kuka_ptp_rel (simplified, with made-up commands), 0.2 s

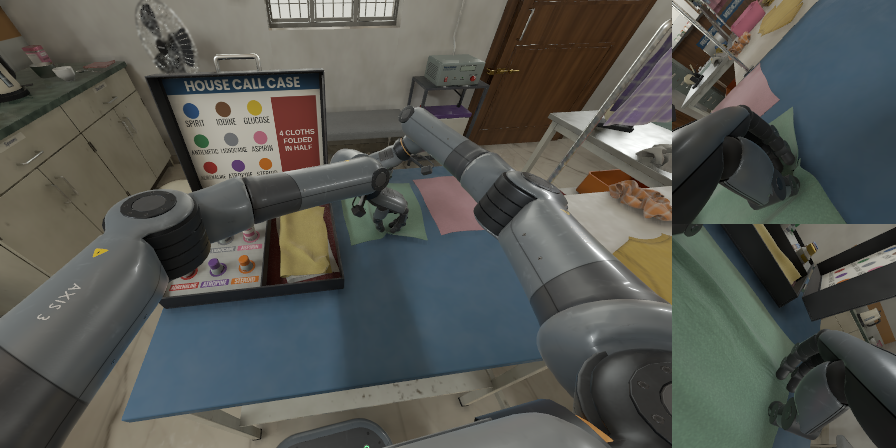R joints 68 42 -51 39 112 -68 -92, 748 -262 17, 32 4 -95, 8 99 6, 24, tips 17 30 122, 26 74 124, 6 68 123, -13 41 61. L joints 86 9 -79 63 103 -46 -33, 552 -244 17, 7 -3 -100, 9 100 -2, 13, tips 17 -32 124, 25 -61 125, 6 -61 125, -13 -41 66. Torso joints 546. Base. Head -11 46. Camera 128 -16 502, 68 -14 -72, -20 -98 0

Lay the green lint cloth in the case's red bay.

R: PTP_REL {A1 -0.10, A2 0.16, A3 0.04, A4 0.20, A5 0.06, A6 0.00, A7 0.01}
R: GRIP(10.7)
R: SET_thumb({thumb_x 0.4, thumb_y 2.6, thumb_z -0.9})
R: SET_index({index_x 0.2, index_y -2.9, index_z -0.5})
R: SET_middle({middle_x 0.0, middle_y -3.0, middle_z -0.2})
R: SET_ring({ring_x -0.1, ring_y 0.6, ring_z -2.6})
L: PTP_REL {A1 0.04, A2 -0.11, A3 -0.03, A4 -0.09, A5 -0.02, A6 -0.01, A7 0.05}
L: GRIP(12.1)
SET_base({forward 0.1, left 0.0, turn_left 0.05})
